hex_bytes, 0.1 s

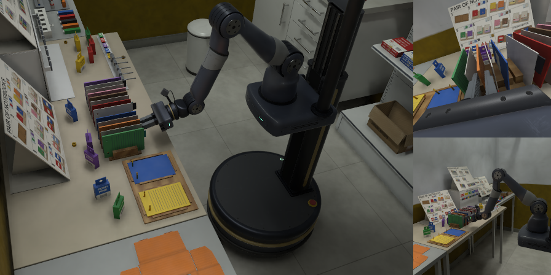R -176 1098 1225, -90 26 -36, -37 0 93, 14. Base. Camera 1182, 5 68 73, 100 -7 0

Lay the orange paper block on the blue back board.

7FD8087F8800800800FF3800800800
